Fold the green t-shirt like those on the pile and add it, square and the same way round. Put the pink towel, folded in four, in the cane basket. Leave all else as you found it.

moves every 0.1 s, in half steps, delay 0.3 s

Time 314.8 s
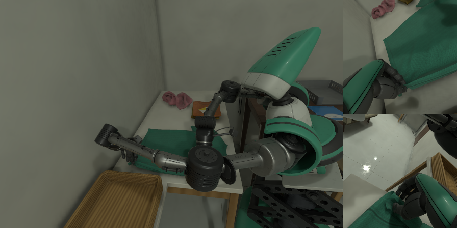C529 R524635359500600502474502404015t515533624i521563625m504562625r488561622l472563609e569586454 L449629386499600495482495402000t516460626i521446626m504450626r488453622l472451610e517590333

R501504506i500495500m500495500r500494500l500494500
R500504504t499501501i500495500m500495500r500494500l500494500
Rt499503501i500494500m500494500r500494500l500494500
Rt499504500i500493499m500494499l500495500
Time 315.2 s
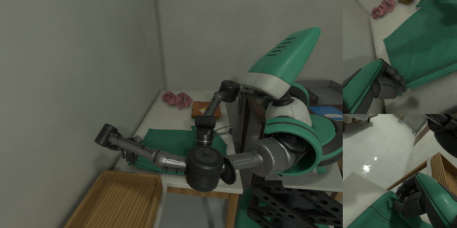C529 R524635360500600502474502403006t516537623i521559625m504557625r488556622l473558609e569586456 L449629386499600495482495402000t516460626i521446626m504450626r488453622l472451610e517590333

Rt499505500i500492499m500493499
Rt499503500i500491498r500498499
Rt499503499m500497499 L500500500
R500504502t500511496i499492497m501495497
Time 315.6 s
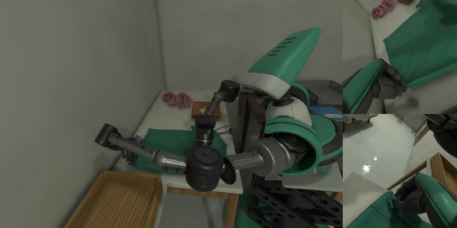C529 R524634361500600502474502404001t516539625i521556627m504553627r488549622l472550610e569586456 L449629386499600495482495402000t516460626i521446626m504450626r488453622l472451610e517590333

R500498504498500500500t501518493i498489496m501493496
R501486506496500500500t502523492i498487495m501492496
R501474508492500503500
R503466510490500503500 L502494502
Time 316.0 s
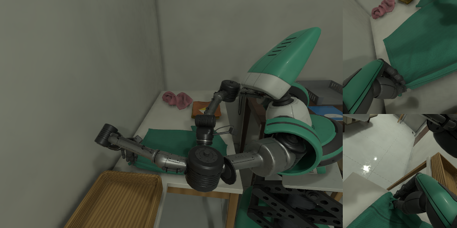C529 R524634361500600502474502404000t515538625i522553626m503551627r487547621l472549610e569586456 L449629386499600495482495402000t516460626i521446626m504450626r488453622l472451610e517590333

R504464514490500503500 L502494502498500500500
R504464516490500501500 L502494504496500500500
R504464518488500501500e508488531 L501492506496500500500
R505464524488498503500e512478537 L503488510494500501500
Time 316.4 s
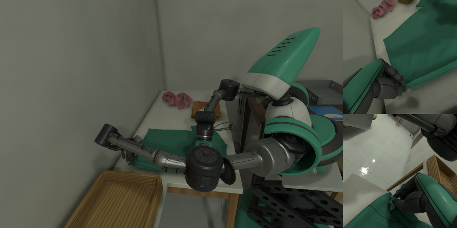C529 R524630362499600497474497404000t516540625i523554627m504550626r487547621l472549610e570586460 L449629386499600495482495402000t516460626i521446626m504450626r488453622l472451610e517590333

R506462532488498503500e515478543 L504482514492500503500
R509464539488498503500e516492550 L506480519490500503500
R509470543488496501500e514512555 L505480526488500503500
R509478545488496503500e512528555 L505484528488500501500
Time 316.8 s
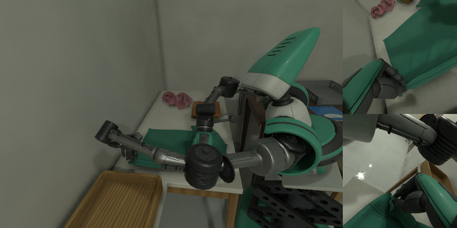C529 R525623365497599490474489404000t516540625i523554627m504550626r487547621l472549610e572583467 L449627387499600492482492402000t516460626i521446626m504450626r488453622l472451610e517589334

R507486545488498501500e514530555 L505494528488500501500
R508490547488498501500e518526554 L505496528488500503500
R510494547488496501500e520524550 L507498529488500503500
R510496549488496503500e524532554 L508498531490500503500
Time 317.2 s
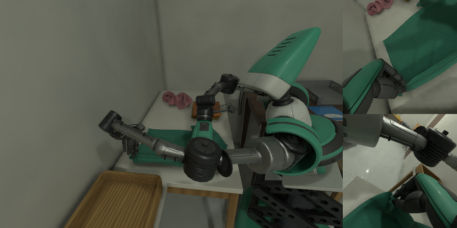C529 R526617373495598481477481405000t516540625i523554627m504550626r487547621l472549610e574585477 L450624391497599484482484403000t516460625i521446626m504450626r488453622l472451610e516586338

R510498549488498503500e524532550 L508500531490500501500
R510502549488498501500e526534547 L507504529490500501500
R508506547488498501500 L505504528490500501500
R509514545488496501500 L505506528492500503500
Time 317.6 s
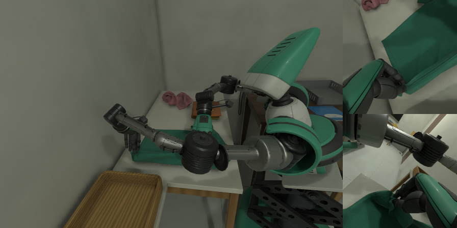C529 R528615383494596473479472406000t516540625i523554627m504550626r487547621l472549610e578590488 L451623397495597477483476404000t516460625i521446626m504450626r488453622l472451610e515584343

R509524543488496503500 L507512527492500503500
R509530541488498503500 L507516527492500503500
R506532538488498501500 L505516526490500501500
R506532534488496501500 L505516522492500501500
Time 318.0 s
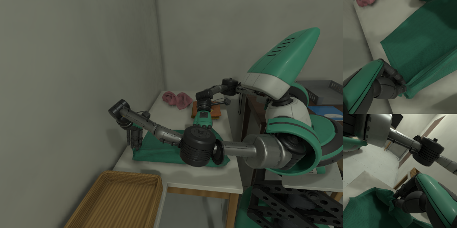C529 R529617392493593465481464409000t516540625i523554627m504550626r487547621l472549610e584597497 L452624402495595470483470406000t516460625i521446626m504450626r488453622l472451610e515583349

R505532530490496501500 L504516520492500501500
R505532524492496501500e522534516 L504516516492500503500
R504530518494498501500 L504516514492500503500
R502524514494498501500 L503514510494500501500
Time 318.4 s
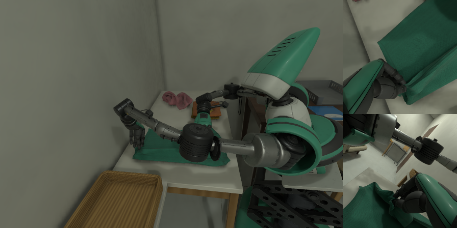C529 R531623400492590457483456412000t516540625i523554627m504550626r487547621l472549610e590608503 L453627407494593464483464408000t516460625i521446626m504450626r488453622l472451610e514584354

R503518510496498500500 L503510508496500500500
R501512506 L501506506
L500502502
hold
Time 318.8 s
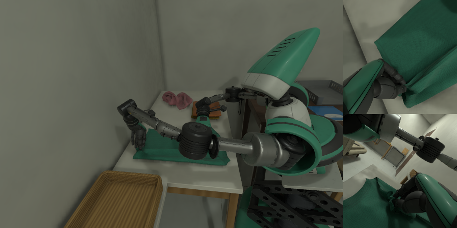C529 R531629404492587452486451414000t516540625i523554627m504550626r487547621l472549610e594614506 L454631410493591460484459410000t516460625i521446626m504450626r488453622l472451610e514584357

hold
L502498500498500500500
Rt500516494i497490496m501497498r500503501l500503500 Lt500484494i499509497m500503497r499497500l500497500
R502500500498500500500t499501497i498501498m500508499r500508500l499511501 Lt499499498i500498499m499493499r499489501l499488501
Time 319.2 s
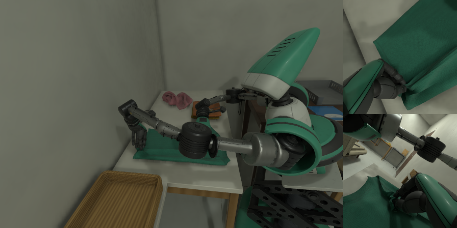C529 R531631404492587451486451414000t516540625i523554627m504550626r487547621l472549610e594616506 L454632411493591459484458411000t516459625i521446626m504450626r488453622l472451610e514585358

Rt499488499i499511500m500515500r500519501l499518501 Lt499512499i500487500m500484499r499478502l499481501
Rt499483500i499512499m500518500r500516500l500518500 Lt499516499i500484500m500486499r500485500l501481500
R500498500t500482500i499514499m500514500r501509499l501510499 Lt499517500i500486500m500487500r501492499l501488499
Rt500491500i500507499m500507500r500507500l501506499 Lt499509500i500495499m500494500r501495498
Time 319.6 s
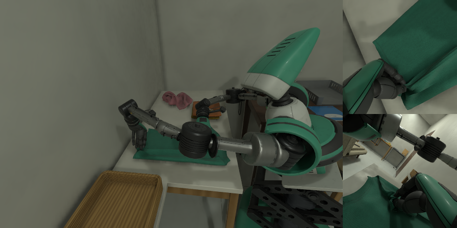C529 R532631404492587451486450414000t516541625i522556627m504551626r487549622l472552610e594616506 L454632411493590458484457411000t516459625i521445626m504448626r487450622l472448610e514585358

Rt500498500i500503500m500502500r500505500 Lt500503500
hold
Ri500499500
hold
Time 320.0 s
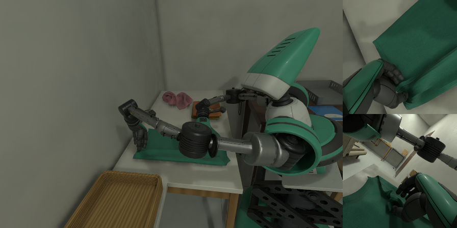C529 R532631404492587451486450415031t515524624i521569625m504569625r488565621l472569610e594616506 L454632411493590458484457411029t515475624i521430626m504432625r487434622l472429610e514585358

hold
R500496502502500500500r500501500l500501500 L500496500502500500500i500499500l501499500
R501494506t500499500i500502500m500501500r500502500l500502500 L500494502t500501500i500498500m500499500r500499500l501498500
R503490512504502500500 L500490504504500500500
R506486517508504499500t500498500l500502500 L503486510506500499500t500502500m500498500r500498500
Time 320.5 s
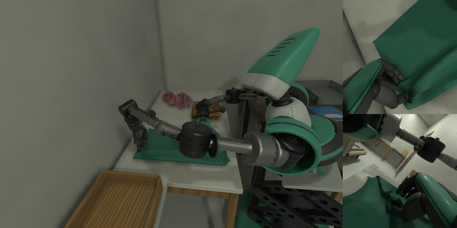C529 R532631404492587451486450414030t515524624i521569625m504569626r488569622l472571609e594616506 L454632411493591458484457411030t515476624i521431625m504431625r488430621l472429610e514585358

R507482525512502499500m500501500r500501500 L504480514508500499500
R508478531514500498500 L504478520510500499500i500499500m500498500r500498500l500499500
R507470543518500496500 L507474529512500497500t500501500
R508464553522500495500t500501500i500499500m500499500r500499500l500499500e512446515 L511468539516500496500t500501500i500499500l500498500e504488516
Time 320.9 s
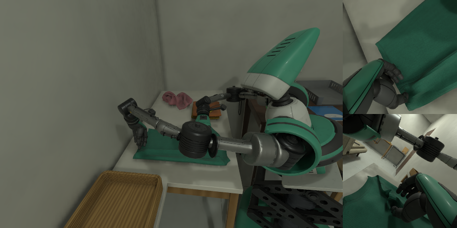C529 R532628407492589454484454413032t515523624i521571625m504570626r488571622l472573609e595614507 L454630412493592461484461410032t515477624i521429625m504430625r488429621l473427610e514584358

R510460565526500495500 L514466549520500496500i500499500m500499500
R512460571528500495500t500502500 L514464555522500497500
R512468571528500495500t500501500 L515474557520500496500
R510478569524500495500 L515482557518500496500
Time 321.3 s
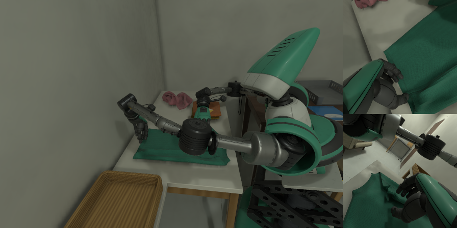C529 R533623417494594466483466408033t515523624i521570625m504571626r488571622l472573609e597606510 L455624419495595470483470406035t515478624i521428625m504428625r488427621l473426610e514583360

R510490565520498496500e521474512 L514494553516500496500
R509496561516500496500 L514498551514500498500
R509502559514500498500 L512500549512500499500
R511506559514500498500 L512506549512500499500
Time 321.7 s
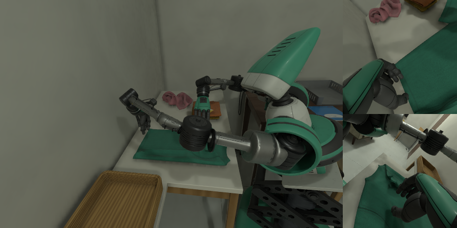C529 R536617432497599483482483403031t515524624i521570625m504570626r488571622l472573609e601598513 L458620431497599483483483403035t515478624i521428625m504427625r488427621l473425610e515583364

R509510559512498499500 L512508551512500499500
R508512555512500497500i500499500m500499500r500499500l500499500 L512512549510500499500
R510518555510500497500e523498511 L512516549508500497500
R510520553508500499500 L512520549508500497500
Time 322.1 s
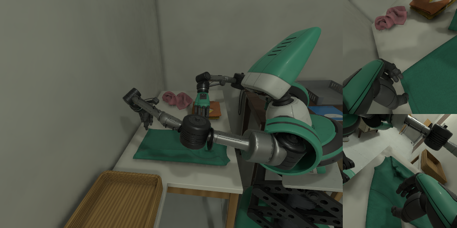C529 R538618445498600493482492402031t515524624i521570625m504570626r488571622l472573609e606595516 L460620441498600492482492402035t515478624i521428625m504427625r488427621l473425610e515584369

R510524549506500499500 L511522545508500499500
R507524541504500500500 L509524539506500499500
R506522532 L505520530504500500500
R505518524502500500500 L507516521
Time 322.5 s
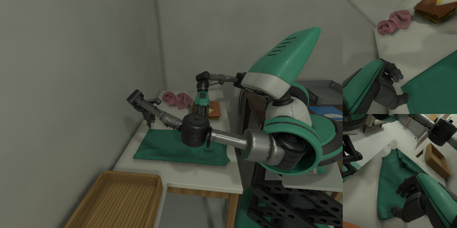C529 R540621457500600499482499402030t515524624i521569625m504569626r488570622l472572609e611596518 L463624452500600497482497402035t515478624i521428625m504427625r488427621l473425610e516587374

R503510512 L503508512
hold
hold
hold
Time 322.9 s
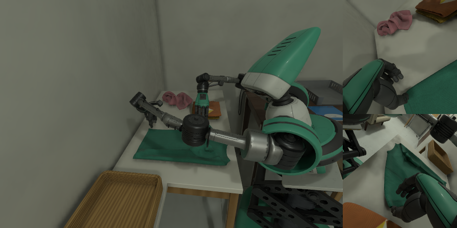C529 R541626463500600500482500402030t515524624i521569625m504569626r488570622l472572609e614598520 L464628458500600499482500402035t515478624i521428625m504427625r488427621l473425610e517590379

hold
R498514502 L498510496
R498528502 L495520493e497504490
R498538502 L495528493e496506486
R498534500 L495526495
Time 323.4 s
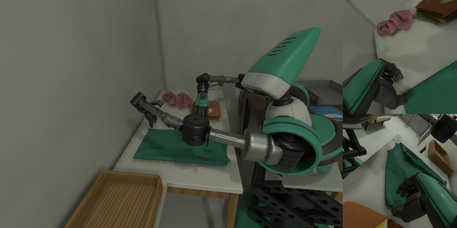C529 R541626463500600500482500402030t515524624i521569625m504569626r488570622l472572609e615598520 L464628458500600500482500402035t515478624i521428625m504427625r488427621l473425610e517590379

R498528500e504504502 L498522498
R500520500 L498518498
R500510500
Rt500502500i500498500m500498500r500498500l501498500 Lt500498500i500502500m500503500r500502500l500501500
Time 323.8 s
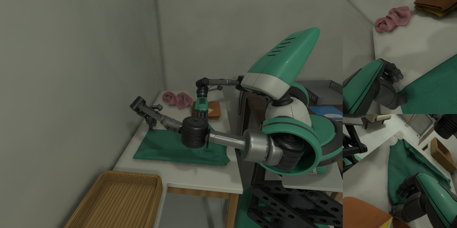C529 R540633463500600500482500402030t515524624i521569625m504569626r488570622l472572609e615601520 L462634457500600500482500402036t515478624i521428625m504427625r488427621l473425610e516591378

R500504498t500504499r500494500l501493500 L500504498t501497500i500501500m500501500r500505500l500506500
R500504496t501510498i500495499m500497499r500494500 L500504496t501492499i500503500m500502500
R500504496t500503500i500497500m500497500r500498500l500498500 L499504494t501497500i500503500m500503500l500502500
R500502496t500503500i500498500m500499500r500497500l500498500 L499504494i500501500m500501500r500503500l500503500
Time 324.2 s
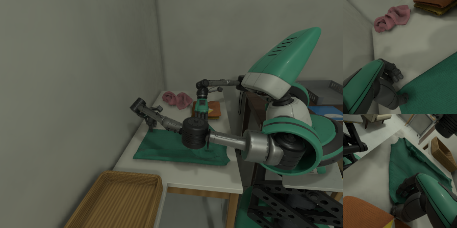C529 R540635463500600500482500402028t515525624i521568625m504568625r488569622l472571609e615601520 L462635456500600500482500402034t515478624i521429625m504429625r488428621l473425610e516592378

R500502498t500507498i500495499m500498499r500497500l500498500 L499504494t501494499i500503499m500503499r500503500l500503500
R500502496t501515496i500492498m500496499r500496500l500496500 L497504494t500499501i500504500m500504500r500504500l500505500
R500502496r500497500 L497504494t500499501r500504500
R500502496i500495499m500497500l500498500 L500504496t500499501i500504501m500504501r500505500l500505500
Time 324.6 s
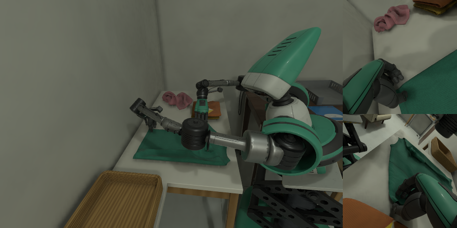C529 R540635462500600500482500402019t515530624i521564625m504565625r488564622l473566610e615601520 L462635455500600500482500402027t515473624i521431625m504431625r488433621l473431610e516592376

R500500496t500504499i500496499m500497500r500497500l500497500 L499504494t500498500i500503500m500505500
R500500496t500504499m500497500 L499504494t500498501i500504500m500505500r500505500l500505500
R498500496i500496499r500497500l500497500 L497504494t500498501i500505500m500505500
R498500496t500505498i500495499m500498500 L499504494t500498501m500505500r500505500l500505500
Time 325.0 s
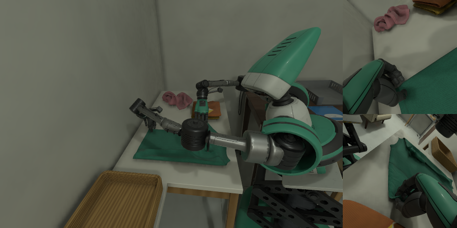C529 R540635462500600500482500402002t516543621i521558624m504561624r488560622l473562610e615601520 L462635454500600500482500402018t515469624i521436625m504435625r488438621l473436610e515592375

Rt501506498m500498500r500498500l500498500 L499504492t500497500i500505500m500505500r500505500l500506500
R500500496 Lt500496500i500505500m500505500r500505500l500506500
Ri499494499m500498500r500498500l500498500 L498504496i500506500m500506500r500505500l500506500
Rt500507498 Lt500497501i500506500m500506500r500505500l500506499
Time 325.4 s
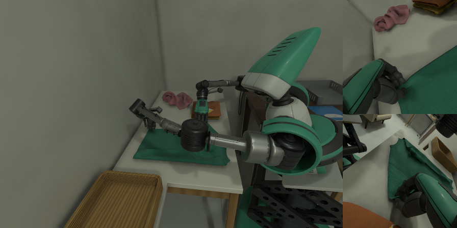C529 R540635461500600500482500402000t516543621i521557624m504558624r488557622l473559610e614601520 L462635453500600500482500402008t514464624i521440626m504442626r488444622l472441610e515592374

Rl500498500 Lt500497500i500507499m500506499r500505500
Rt501509497i500493498m500498500r500498500 Lt500496500i500507498m500506499r500504500
Rl500498500 L500506500t500494499i500507498
Rr500498500 Lt500493498i499505498m500502499
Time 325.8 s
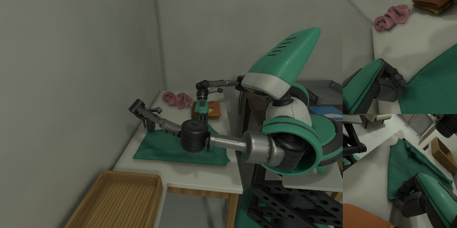C529 R540635460500600500482500402000t516543622i521557625m504556624r488555622l472557610e614601520 L462635453500600500482500402000t515461625i521445626m504448626r487450622l472449609e515592373

Ri499492497m500498499 Lt501486495i498509497m501504497
Rt501510496l500499500 Lt502480492i498512495m501506496
R498494498 L500502498502500500500
R498486496502500500500 L500498498
R497474494504500500500 L500492498504500500500
R499468490506500499500 L500486496506500499500
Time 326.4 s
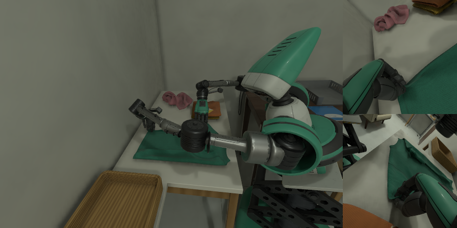C529 R540635460500600500482500402000t516543622i521556625m504554624r488553622l472555610e614601520 L462635453500600500482500402000t515460625i521447626m504449626r488453622l472450609e515592373

R496464486506500499500 L499482494506500499500
R496462482506500499500 L499480494506500499500
R498460480506500499500 L499482492506500497500
R497460478506500499500 L499482490508500497500
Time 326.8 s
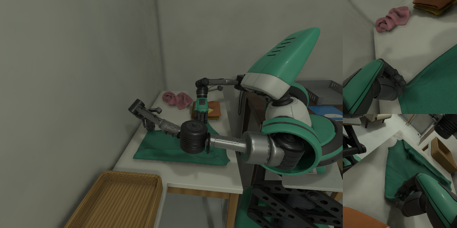C529 R539631459501600503482503402000t516543622i521557625m504554624r488553622l472554610e612599519 L462633452500600502482502402000t515460625i522447626m504450626r488453622l472450609e514592371

R497460472508500497500e474468483 L499482488510500499500
R494460466508500497500e474462481 L498482484510500499500
R494460462508500499500e469466477 L498484482510500497500
R493464460508500499500e467474476 L498486480510500497500
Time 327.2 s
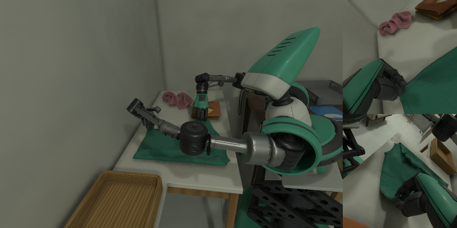C529 R538623456501600507482507402000t516543622i521557625m504554624r488553622l472554610e608595517 L462630451501600507482507402000t515460625i522447626m504450626r488453622l472450609e514592368

R491466459508500499500e465474472 L496486480510500499500
R492468453508500499500e466470470 L495486478508500499500
R492470447508500499500e464468464 L495488476508500497500
R491472441508500499500e461466458 L497488476510500497500
